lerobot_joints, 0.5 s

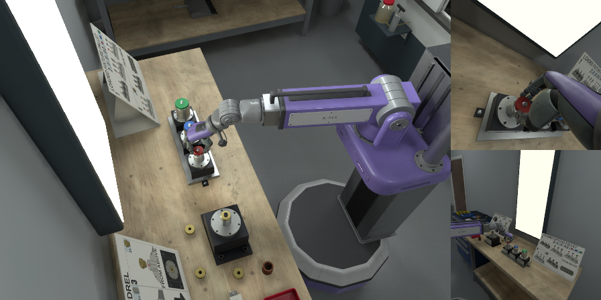R joints 11 89 31 -7 -52 11, 661 -124 985, 0 0 -100, 94 -34 0, 30, tips 15 25 122, 24 68 123, 6 70 123, -8 29 64, -17 31 56. Torso joints 697. Base. Camera 767 658 2092, -15 -56 -82, -97 26 0
{"j1.pos": 11.4, "j2.pos": 88.8, "j3.pos": 30.6, "j4.pos": -6.5, "j5.pos": -52.3, "j6.pos": 10.9, "grip.pos": 32, "thumb_x.pos": 15.4, "thumb_y.pos": 24.5, "thumb_z.pos": 121.7, "index_x.pos": 24.2, "index_y.pos": 68.3, "index_z.pos": 122.8, "middle_x.pos": 6.4, "middle_y.pos": 69.8, "middle_z.pos": 123.1, "ring_x.pos": -7.5, "ring_y.pos": 28.7, "ring_z.pos": 64.1, "little_x.pos": -16.6, "little_y.pos": 31.0, "little_z.pos": 56.4, "t1.pos": 696.6, "forward.pos": 0.0, "left.pos": 0.0, "turn_left.pos": 0.0}

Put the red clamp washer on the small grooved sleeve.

{"j1.pos": 11.3, "j2.pos": 88.4, "j3.pos": 30.7, "j4.pos": -6.6, "j5.pos": -51.8, "j6.pos": 11.0, "grip.pos": 39, "thumb_x.pos": 15.0, "thumb_y.pos": 20.1, "thumb_z.pos": 121.9, "index_x.pos": 24.0, "index_y.pos": 73.0, "index_z.pos": 122.9, "middle_x.pos": 6.1, "middle_y.pos": 74.5, "middle_z.pos": 123.3, "ring_x.pos": -7.5, "ring_y.pos": 28.6, "ring_z.pos": 63.2, "little_x.pos": -16.0, "little_y.pos": 31.0, "little_z.pos": 56.9, "t1.pos": 696.6, "forward.pos": -0.1, "left.pos": 0.3, "turn_left.pos": 0.0}
